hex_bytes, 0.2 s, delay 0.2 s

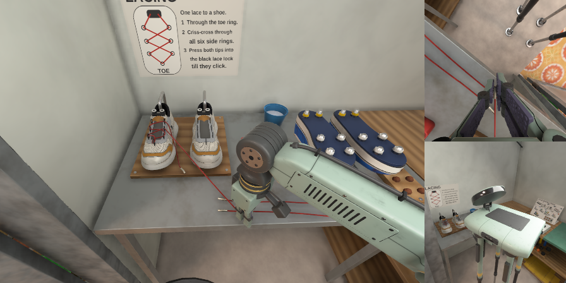R 88 470 241, 1 100 0, -74 0 -67, 4. Base. Head -17 41. Camera 516, 0 66 75, 100 0 0

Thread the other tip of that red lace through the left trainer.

6218DB7FD801810AC3FFF800800800800800
